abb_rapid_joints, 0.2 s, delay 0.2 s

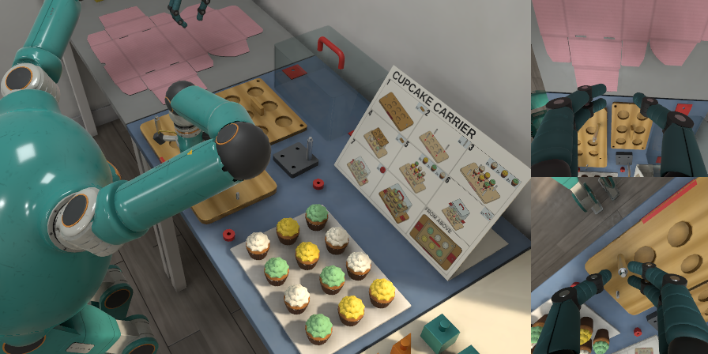R joints 148 62 -100 132 113 -69 36, 349 -79 100, 4 2 -100, 54 84 4, 22, tips 0 -20 145, 12 19 146, -12 19 147. L joints 133 79 -92 66 -72 102 16, 576 399 201, -1 0 -100, 100 0 -1, 37, tips 0 28 146, 12 -26 147, -12 -26 147. Torso joints 380. Base. Camera 27 -941 1044, 35 59 -73, 86 -52 -1
T_ROB_R: MoveAbsJ [148.1,62.1,-99.8,132.1,113.1,-68.6,35.7], vmax, fine, tool0;
T_ROB_R: g_MoveTo 22.2;
T_ROB_R: Set_thumb [0.0,-20.0,145.3];
T_ROB_R: Set_index [11.5,19.4,146.3];
T_ROB_R: Set_middle [-11.5,19.1,146.8];
T_ROB_L: MoveAbsJ [133.5,78.7,-92.3,66.3,-72.0,102.2,16.3], vmax, fine, tool0;
T_ROB_L: g_MoveTo 36.8;
T_ROB_L: Set_thumb [0.0,27.7,145.7];
T_ROB_L: Set_index [11.5,-26.2,146.7];
T_ROB_L: Set_middle [-11.5,-26.2,146.7];
Set_torso [380.4];
Set_base [0.0,0.0,0.0];

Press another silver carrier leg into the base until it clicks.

T_ROB_R: MoveAbsJ [148.7,58.3,-98.1,125.0,118.2,-71.4,32.3], vmax, fine, tool0;
T_ROB_R: Set_thumb [0.0,-19.5,145.2];
T_ROB_R: Set_index [11.5,19.3,146.4];
T_ROB_R: Set_middle [-11.5,19.0,146.9];
T_ROB_L: MoveAbsJ [133.6,78.8,-92.2,66.6,-72.0,102.2,16.5], vmax, fine, tool0;
T_ROB_L: Set_thumb [0.0,27.6,145.9];
T_ROB_L: Set_index [11.5,-25.9,147.0];
T_ROB_L: Set_middle [-11.5,-25.9,147.0];
